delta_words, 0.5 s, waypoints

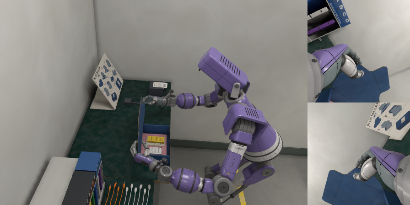R -4 1072 1506, -44 -23 -87, -89 2 45, 23, tips 15 27 124, 21 64 126, 4 65 125, -12 64 122. L -36 1068 1123, -19 -24 95, 98 -2 20, 22, tips 15 -27 124, 21 -63 126, 4 -65 126, -12 -64 122. Base. Camera 2065, 2 58 82, 100 -4 0

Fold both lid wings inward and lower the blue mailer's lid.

R left 7 up 4 near 17 tipaway 0 close 17t500507500i500488500m500490500r500488500 L left 1 up 1 away 7 tipaway 0 close 11t500493500i500500499m500510500r500509500
